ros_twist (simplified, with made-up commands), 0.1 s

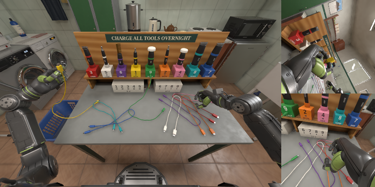R 456 -326 113, 17 43 -89, 96 -27 5, 17, tips 17 25 106, 17 69 107, 6 44 74, -10 40 66, -21 39 59. L 452 333 338, 5 -93 35, -100 -4 2, 6, tips 20 -32 107, 18 -59 109, 6 -45 63, -10 -44 56, -22 -42 51. Base. Head 0 46. Camera 101 0 556, 70 0 -72, 0 -100 0

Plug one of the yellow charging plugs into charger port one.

right_twist: {linear: {x: 0.000, y: 0.000, z: 0.000}, angular: {x: 0.00, y: 0.00, z: 0.00}}
right_gripper: {position: 0.016}
right_thumb: {thumb_x: 0.000, thumb_y: 0.000, thumb_z: 0.000}
right_index: {index_x: 0.000, index_y: 0.000, index_z: 0.000}
right_middle: {middle_x: 0.000, middle_y: 0.000, middle_z: 0.000}
right_ring: {ring_x: 0.000, ring_y: 0.000, ring_z: 0.000}
right_little: {little_x: 0.000, little_y: 0.000, little_z: 0.000}
left_twist: {linear: {x: 0.047, y: -0.134, z: -0.177}, angular: {x: 0.44, y: 0.00, z: 0.00}}
left_gripper: {position: 0.000}
left_thumb: {thumb_x: 0.000, thumb_y: 0.000, thumb_z: 0.000}
left_index: {index_x: 0.000, index_y: 0.000, index_z: 0.000}
left_middle: {middle_x: 0.000, middle_y: 0.000, middle_z: 0.000}
left_ring: {ring_x: 0.000, ring_y: 0.000, ring_z: 0.000}
left_little: {little_x: 0.000, little_y: 0.000, little_z: 0.000}
cmd_vel: {linear: {x: 0.000, y: 0.000}, angular: {z: 0.00}}
head: {pan: 0.00, tilt: 0.00}
